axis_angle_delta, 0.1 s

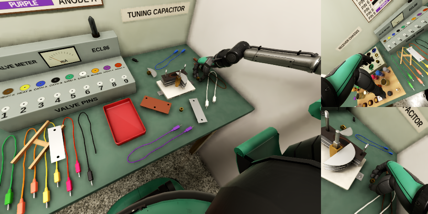R 480 -465 816, 0 1 -100, 100 -1 0, 18, tips 15 30 125, 24 63 126, 7 64 126, -10 40 62, -22 40 56. L 320 378 1071, 0 0 -100, -100 0 0, 96, tips 15 12 123, 21 -106 124, 4 -106 125, -13 -107 122, -28 -104 102. Base. Head -28 47. Camera 134 -37 1259, 49 -32 -82, -46 -89 7

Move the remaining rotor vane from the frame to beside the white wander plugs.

right position: 0.0 0.0 0.4; gripper: 1.9; thumb: 0.0 0.0 0.0; index: -0.1 0.1 0.0; middle: 0.0 -0.1 0.0; ring: 0.0 0.0 0.2; little: 0.0 0.0 0.2
left position: 0.0 0.0 0.0
base: 0.0 0.0 0.0
